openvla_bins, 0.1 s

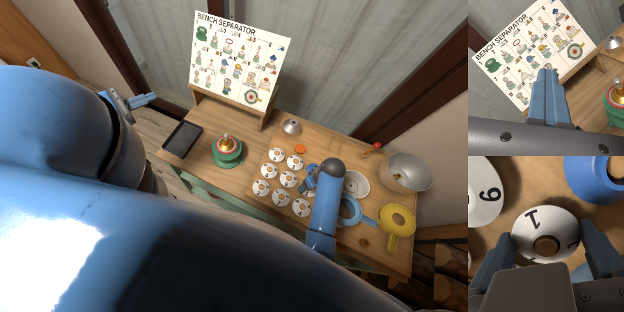R 335 142 834, 0 45 89, 95 -27 14, 77. L -235 -166 528, 71 -51 49, 39 86 33, 0. Base. Camera 852, 0 -44 -90

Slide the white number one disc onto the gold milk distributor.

128 125 122 128 128 128 199 128 128 128 128 128 128 0 128 128 128
